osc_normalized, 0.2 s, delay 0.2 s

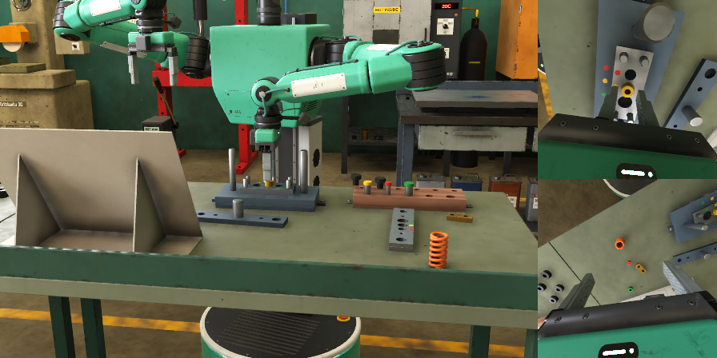R 483 -132 307, 0 0 -100, 0 100 0, 110. L 445 175 76, 1 0 -100, 97 26 1, 29. Base. Camera 1781 804 474, -87 -41 -27, -42 91 -2

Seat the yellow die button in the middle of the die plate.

[0.000, 0.000, 0.000, 0.000, 0.000, 0.000, -1.00, 0.001, -0.002, -0.002, 0.000, 0.000, 0.000, 0.99, 0.000, 0.000, 0.000]
